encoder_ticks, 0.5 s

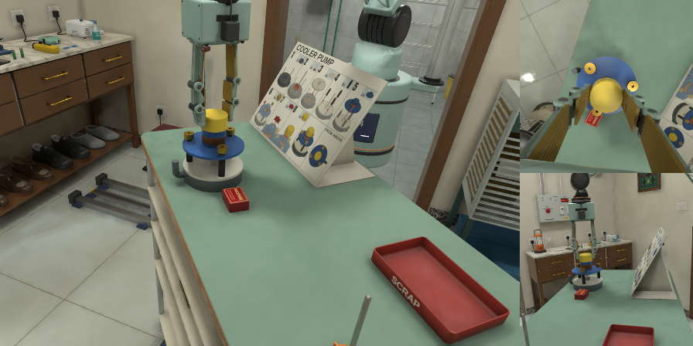R joints 22 37 98 0 45 98, 767 -294 173, 0 0 -100, -86 50 0, 62. Torso joints 158. Camera 1507 66 499, -82 -26 -50, -35 93 8
2296,2466,3161,2050,2562,3165,62,158

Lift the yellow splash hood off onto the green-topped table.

2280,2442,3100,2050,2648,3182,52,158
